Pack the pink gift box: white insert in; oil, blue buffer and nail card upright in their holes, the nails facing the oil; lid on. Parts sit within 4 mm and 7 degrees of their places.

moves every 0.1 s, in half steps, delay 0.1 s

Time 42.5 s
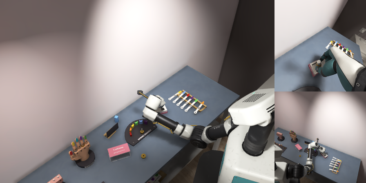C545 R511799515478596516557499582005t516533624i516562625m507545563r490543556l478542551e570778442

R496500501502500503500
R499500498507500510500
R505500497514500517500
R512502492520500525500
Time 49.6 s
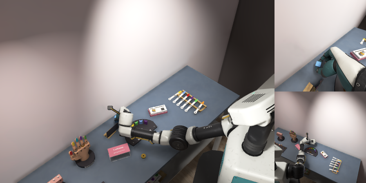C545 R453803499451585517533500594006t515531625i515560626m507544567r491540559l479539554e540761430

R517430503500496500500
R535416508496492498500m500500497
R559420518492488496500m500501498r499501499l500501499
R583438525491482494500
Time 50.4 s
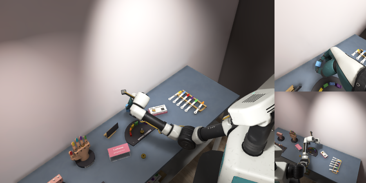C545 R478784506454589500515508599007t515531625i515560626m507545563r490542557l478542551e560773442

R610496533490472490500r500502499
R611494535489472488500
R611494535489472488500
R610494533489472488500
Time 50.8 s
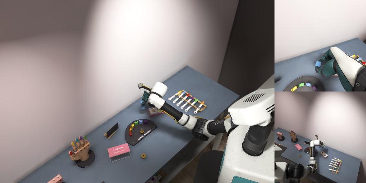C545 R497784512460591487500514599007t515531625i515560626m507545563r490543556l478542551e577775455

R608502533489472488500
R601510530492474488500
R582522524493478490500
R556536515495486493500
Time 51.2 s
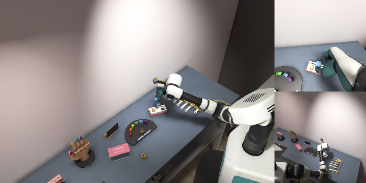C545 R519785519471593475483520596007t515531625i515560626m507545563r490543556l478542551e607763474

R532538507495492496500
R512532504
R503516501
R499508498
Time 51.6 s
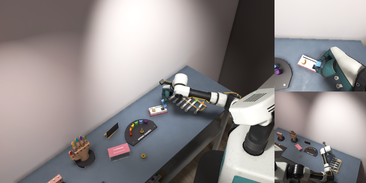C545 R527792521477593470476524594007t515531625i515560626m507545563r490543556l478542551e619755478

hold
hold
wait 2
R499498498
R495500496502500499500
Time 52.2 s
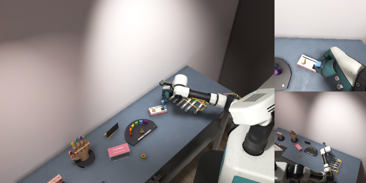C545 R527794521477593470477524594007t515531625i515560626m507545563r490543556l478542551e618756478

R492502496
R489504495503502498500
R489506495
R489504495502502499500
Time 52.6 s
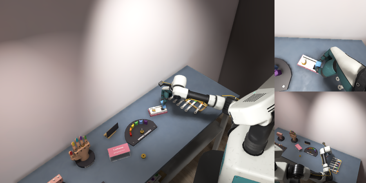C545 R526794521477593471477524594007t515531625i515560626m507545563r490543556l478542551e615759476

R495504496
R498504497
R501506497
R501506497
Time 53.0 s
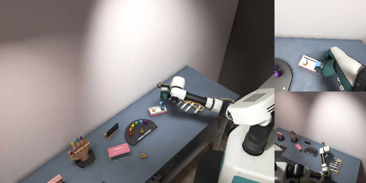C545 R525796521478593472478523595007t515531625i515560626m507545563r490543556l478542551e612762474

R499502498
R497500499
R494498502
R494498502502500503500
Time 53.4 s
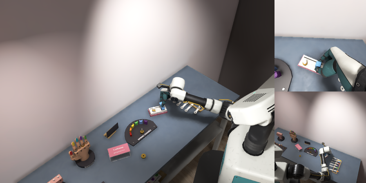C545 R524797521477593472478523595007t515531625i515560626m507545563r490543556l478542551e612763473

R502498499508500512500
R508500494515500521500
R513500491516500528500
R514502488516500528500
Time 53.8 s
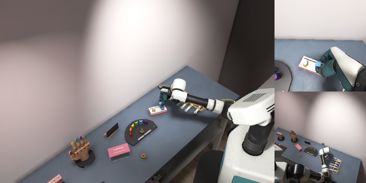C545 R524798521471593477477517596007t515531625i515560626m507545563r490543556l478542551e617762473

R512504489514500524500
R510506490513500523500
R509506492511500519500
R505508494
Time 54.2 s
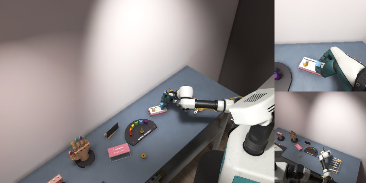C545 R526799520455588486475503597007t515531625i515560626m507545563r490543556l478542551e630756473

R502510496
R501510497
R499510498
R499506498
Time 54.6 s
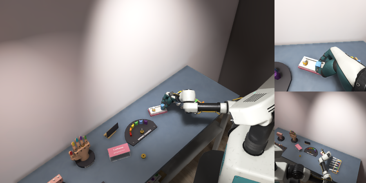C545 R527801519451586488475499597007t515531625i515560626m507545563r490543556l478542551e632757472

hold
R501498497
hold
hold
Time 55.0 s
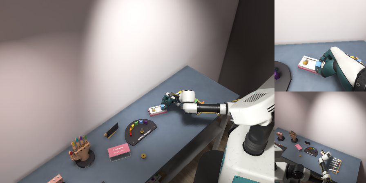C545 R527802519451586488475499597007t515531625i515560626m507545563r490543556l478542551e632758471

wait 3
R499498498
hold
hold
Rt502514496i502486495
